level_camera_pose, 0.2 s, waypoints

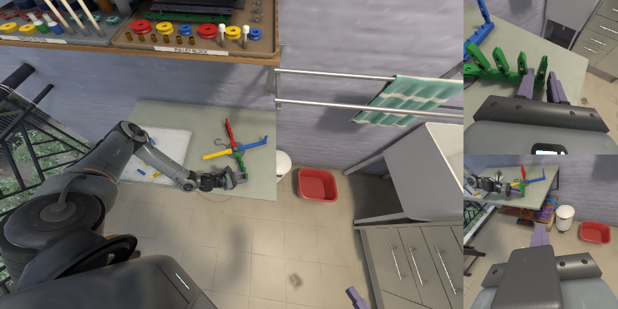R 348 578 -154, -27 43 86, 95 0 30, 0. L 65 772 261, 86 44 26, 29 1 -96, 28. Base. Camera 807, 0 89 45, 100 0 0
R587645211473543586595500530000 L516693315586544526529501404028 B500500500

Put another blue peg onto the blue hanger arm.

L515693315
